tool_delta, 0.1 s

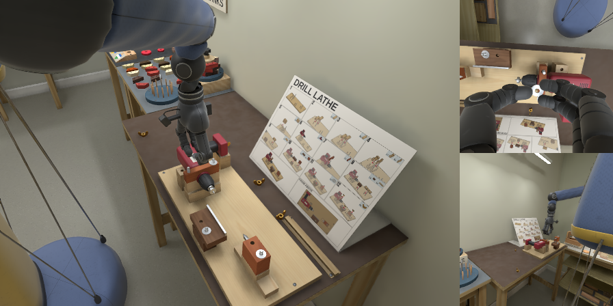R -89 559 682, 1 100 0, -48 1 88, 9, tips 0 -18 158, 15 14 160, -15 14 160. Base. Camera 749, 0 63 78, 100 0 0

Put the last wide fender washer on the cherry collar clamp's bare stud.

R509515517499501500491t500502499i500498499m500498499 B500500500
